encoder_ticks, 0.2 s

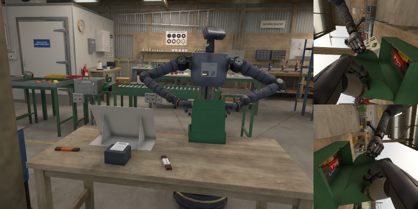R joints 41 65 -82 117 -16 8 16, 427 -109 171, 68 39 -62, -27 92 28, 0, tips 14 39 124, 21 54 125, 4 53 125, -13 53 121, -29 51 109. L joints 33 63 -77 122 -27 -3 24, 416 98 171, 72 -32 -62, 18 94 -28, 1, tips 13 -37 124, 21 -52 126, 4 -52 125, -12 -52 121, -30 -50 109. Torso joints 819. Base. Camera 2013 -104 611, -96 -16 -23, -17 99 2
2512,2784,1111,3382,1864,2137,2224,0,14,39,124,21,54,125,4,53,125,-13,53,121,-29,51,109,2421,2770,1173,3440,1741,2019,2324,1,13,-37,124,21,-52,126,4,-52,125,-12,-52,121,-30,-50,109,819,0,0,2048

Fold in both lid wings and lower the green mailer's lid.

2327,2761,1255,3355,1838,2171,2082,0,20,53,120,20,49,123,4,52,125,-12,48,119,-26,52,109,2242,2736,1313,3406,1646,2063,2242,0,16,-46,121,21,-46,124,4,-52,124,-12,-51,121,-28,-50,109,818,0,0,2048
